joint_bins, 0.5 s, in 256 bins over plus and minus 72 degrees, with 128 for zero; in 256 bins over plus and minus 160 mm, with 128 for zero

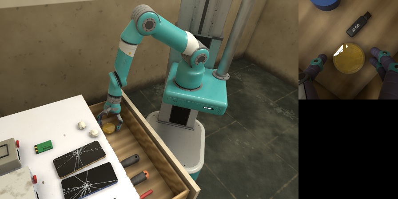R joints 56 50 114 87 18 -60, 339 -309 616, 37 -7 -93, -2 -100 7, 73, tips 0 -44 122, 10 43 123, -10 43 124. Torso joints 395. Camera 931 -46 1350, -74 -12 -66, -23 97 8

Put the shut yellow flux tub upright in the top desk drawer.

128 97 131 45 142 207 177 128 128 128 128 128 128 128 128 128 128
